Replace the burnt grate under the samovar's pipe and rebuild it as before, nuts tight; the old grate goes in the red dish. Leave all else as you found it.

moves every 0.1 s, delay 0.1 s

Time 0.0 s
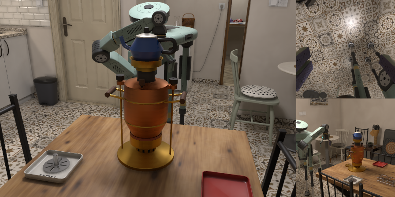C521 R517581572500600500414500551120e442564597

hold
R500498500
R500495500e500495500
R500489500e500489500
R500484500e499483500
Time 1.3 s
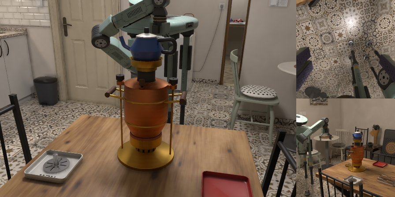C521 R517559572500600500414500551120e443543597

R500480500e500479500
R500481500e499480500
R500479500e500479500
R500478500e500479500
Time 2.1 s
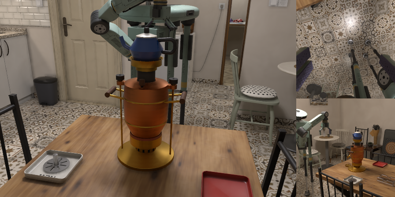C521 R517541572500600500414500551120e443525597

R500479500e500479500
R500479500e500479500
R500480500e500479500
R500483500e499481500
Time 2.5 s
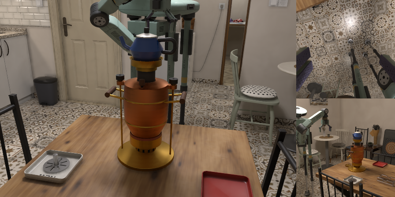C521 R517532572500600500414500551120e443516597

R500487500e497484499
R500492500e498490499
hold
hold
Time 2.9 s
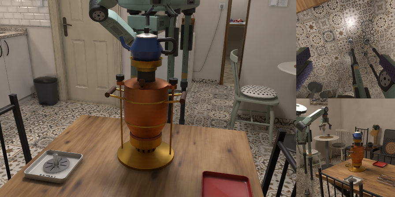C521 R517529572500600500414500551120e442512597

hold
hold
B502501502
B508507507
B518515516
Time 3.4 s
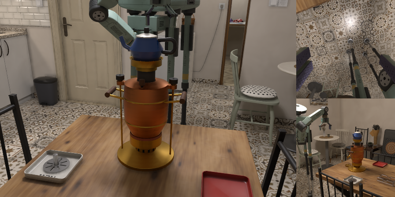C521 R517529572500600500414500551120e442512596

B528523525
B536530532
B542536537
B546540541
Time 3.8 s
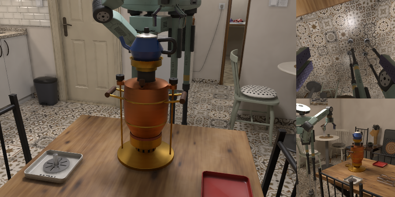C521 R527529558500600500411500545120e451512578

B548541544
B547540543
B544538541
B539534536
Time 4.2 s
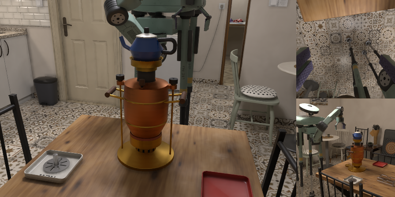C521 R550529534500600500406500533120e472512544

B534529532
B525521523
B515513514
B506505506
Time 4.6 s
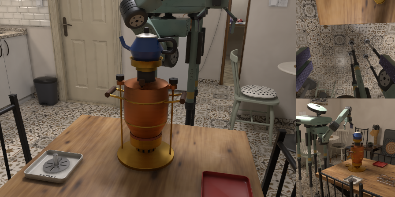C521 R569529518500600500403500524120e490512521

hold
hold
hold
hold
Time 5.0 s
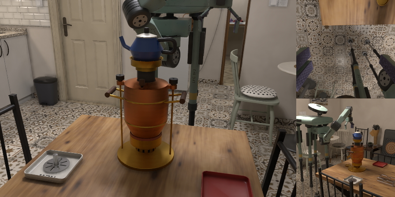C521 R571529517500600500403500523120e492512519

hold
hold
R489499499500505498500
R477498497500511496500
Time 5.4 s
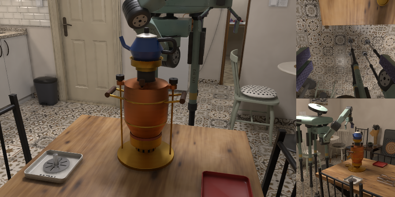C521 R570529517501600500403501526120e490512520

R462496496500517494500
R454495495501521492500
R450495494502523491500
R447494494503524491500
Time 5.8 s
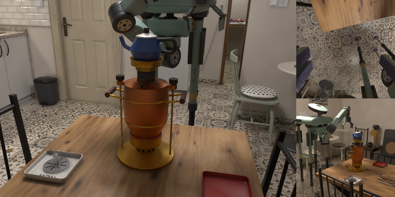C521 R551527514512599499415511552120e472519528

R447494495504524491500e458518535
R449494495504524491500e462517538
R448494494505524491500e467514541
R448495492506523492500e472512541
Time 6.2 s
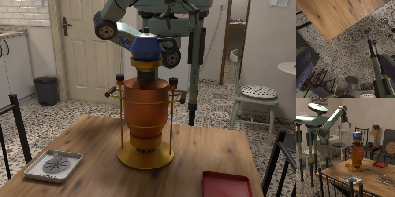C521 R529524512526597498441517579120e455527544

R450494487507522492500e479508537
R451494481507522492500e486505530
R456494472507520492500e493501519
R463494464506518493500e500496506
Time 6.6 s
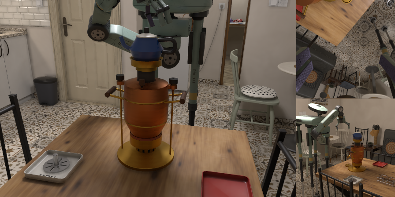C521 R511522506536593498467514593120e449529554

R471494456505515494500e506491493
R477495451505513495500e512488483
R482496448504511496500e516486478
R485496449504509497500e520484475
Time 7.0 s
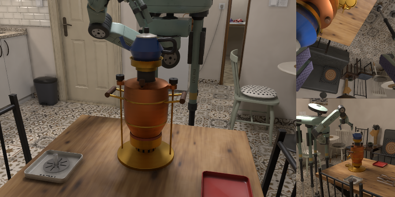C521 R498520485545589498491507599120e452525551

R486495449503509497500e524481473
R488495451503509497500e528479474
R490496459503507497500e529479478
R493497470502505498500e526481484
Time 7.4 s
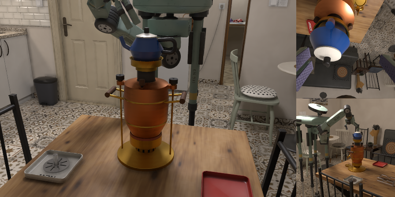C521 R492518465550587499503500600120e463517540

R497498483500503500500e516488492
R500498493
hold
hold
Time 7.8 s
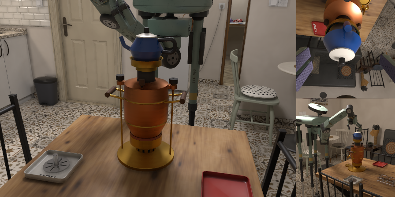C521 R491517461550587498506500600120e468514537

hold
hold
R505508499500500502500
R510517498500501504500e492505503
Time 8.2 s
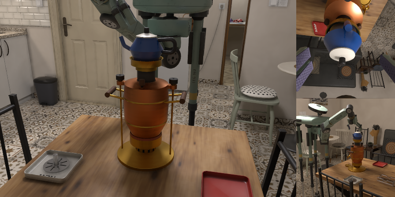C521 R491517461550587497506500600120e468514537

R514523497501501506500e491510502
R514524496500501507500e492508501
R515524496500500507500
R514523497500500507500e496506499
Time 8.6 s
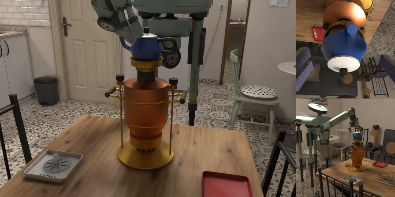C521 R497527459541591497507500600120e464517538

R512520497501501506500e496510495
R509516497500501504500e496509495
R508512498500500502500
R506510499
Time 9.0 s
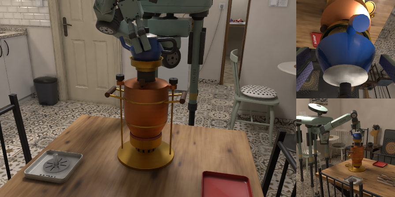C521 R502536458534594497508500600120e462521537

R504506499
hold
hold
R500499500500500500472
hold
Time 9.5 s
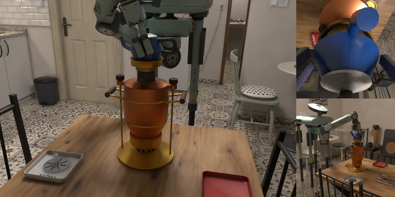C521 R503537458534594497507500600120e462521537

R500500500
hold
hold
hold
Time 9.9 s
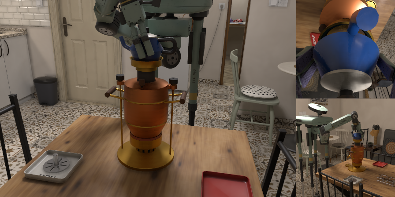C521 R503537458534594497507500600104e462521537

hold
hold
R500499500
R500492500
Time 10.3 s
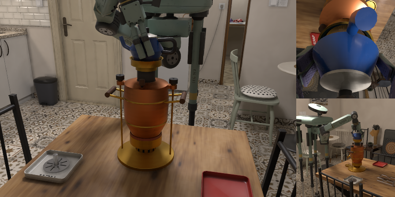C521 R503537458534594497507500600104e462521537

R500485500
R501480500
R500480500
R500487500
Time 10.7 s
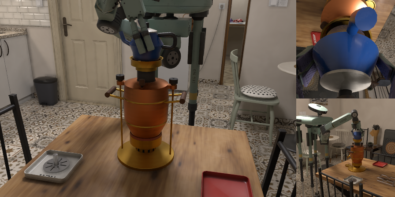C521 R503531458534594497507500600104e466518536

hold
hold
hold
hold
R498498512
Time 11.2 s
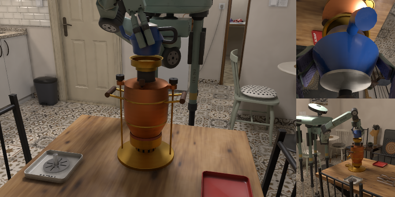C521 R503529458534594497507500600104e466518535

R496498525
R494496539
R493496548
R493496552e479500545
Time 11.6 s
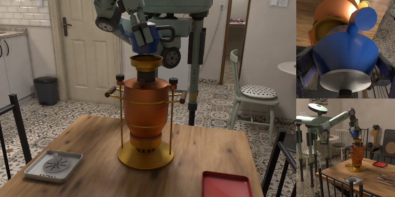C521 R502529467534594497508501600104e460518544

R493497554e481501547
R492501555e482506547
R492508554e482512546
R492519551e482519545
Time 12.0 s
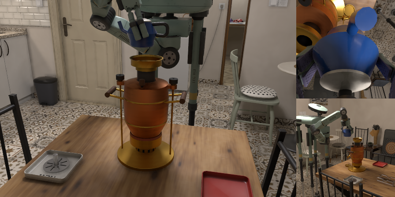C521 R498529492534594496508501600104e450521568

R494528545e483523542
R495538534e485528534
R497546524e486531528
R498551514e488532520
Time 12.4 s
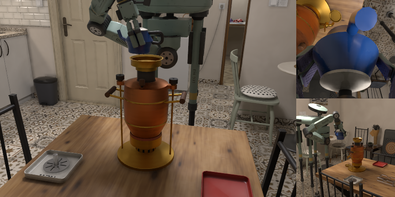C521 R496540508534594497508501600104e444528581

R499553507e489532515
R499554502e491530511
R499554501e493529510
R500553500e494529509
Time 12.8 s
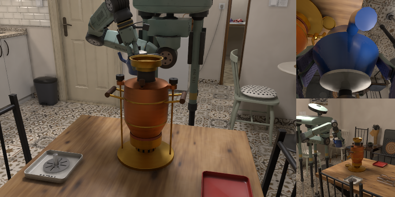C521 R495566512534594498507500600104e439545589

R500552500e495529508
R500553500e496529508
R500552500
R500554500
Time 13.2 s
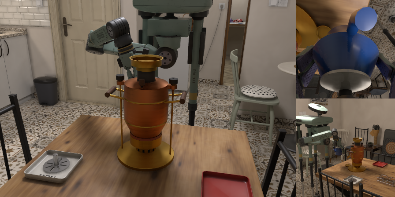C521 R495589512534594498507500600104e437558592

R499553500
R499548500
R500542501
R500531500
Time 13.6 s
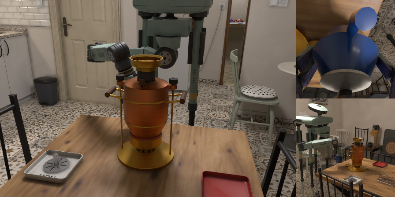C521 R495611512534594498507500600104e437570594

R500520500
R499513500
R500510501
hold
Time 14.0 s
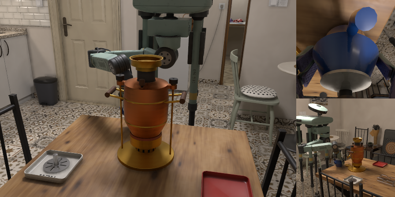C521 R495620512534594497507500600104e437573595

R500501500500500500516
hold
hold
hold
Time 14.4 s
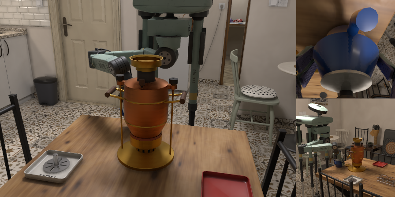C521 R495621512534594497507500600110e437573595

hold
hold
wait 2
R500488500500501500500
R500474500500502501500
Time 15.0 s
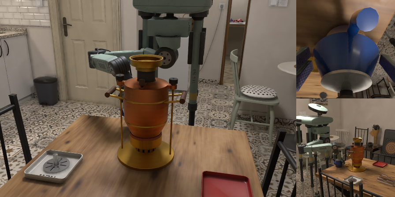C521 R495620512534594497507500600120e437572595

R500460500501502502500
R500452500501502502500
R500446500500502502500
R500443501501502502500
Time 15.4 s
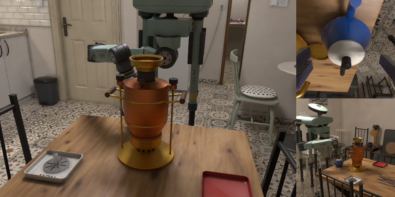C521 R495602512531595497511500599120e437561593

R500444500501502502500
R500443499501502502500e505462492
R500444500501502501500e507463493
R500443500501503501500
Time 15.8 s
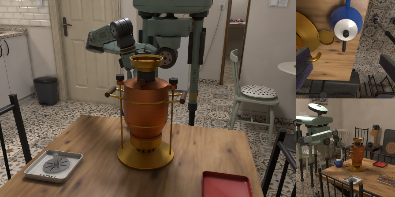C521 R495582512528596496513500599120e438549591

R500444499500503502500
R500443497500502502500
R501445491501502502500
R502447484501502502500
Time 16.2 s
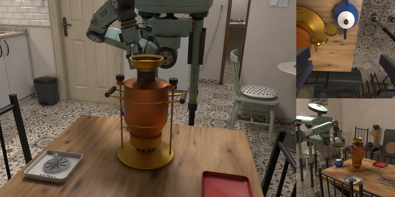C521 R495555511525597496517500599120e443532585

R504452473500503502500e512475462
R505461464e513480455
R505471453500501501500
R506482447500501501500
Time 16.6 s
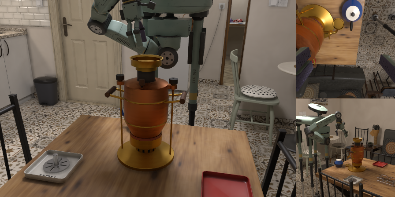C521 R497536499523597495520500598120e449521568

R507492444500501501500
R507499444
R507503444
R507505445
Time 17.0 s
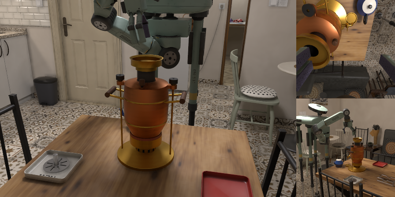C521 R500532479522597496521499598120e456518553

R505505454
R503504466
R501503481
R500502493
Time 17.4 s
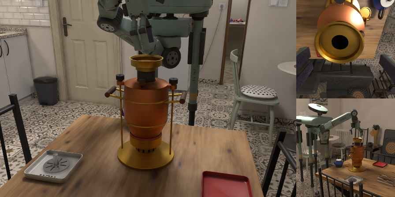C521 R503534459522597496521499598120e465518536

hold
hold
R500511499
R499521499
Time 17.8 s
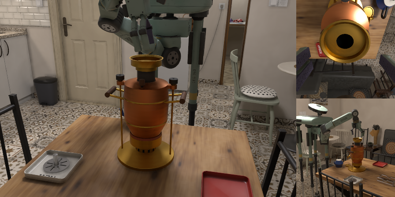C521 R503534458522597495521500598120e465519536

R498524499
R499521500
R500518500
R500514500
